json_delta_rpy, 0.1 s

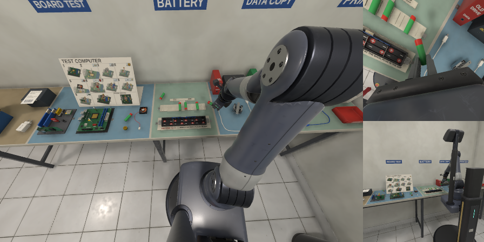R 489 1 913, 33 11 -94, 79 -58 21, 17. Base. Head 5 58. Camera 9 160 1480, 53 5 -85, 9 -100 0

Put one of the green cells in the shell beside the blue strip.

{"arm": {"position": {"x": -6.4, "y": 14.2, "z": 0.3}, "rotation": {"roll": -0.6, "pitch": -0.3, "yaw": 4.2}, "grip": 0.11}}
